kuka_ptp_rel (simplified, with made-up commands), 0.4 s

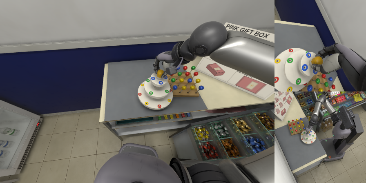R joints 136 51 73 119 -73 -62 28, 423 -39 216, -2 -1 -100, 77 64 -2, 20, tips 13 23 104, 20 55 105, 5 56 106, -8 34 51. Torso joints 711. Base. Head 9 56. Camera 121 11 512, 55 9 -83, 16 -99 0

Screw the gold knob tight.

PTP_REL {A1 8.26, A2 -17.36, A3 -5.88, A4 -3.21, A5 -0.81, A6 -17.75, A7 50.25}
GRIP(5.7)
SET_ring({ring_x 0.0, ring_y 0.0, ring_z -1.4})
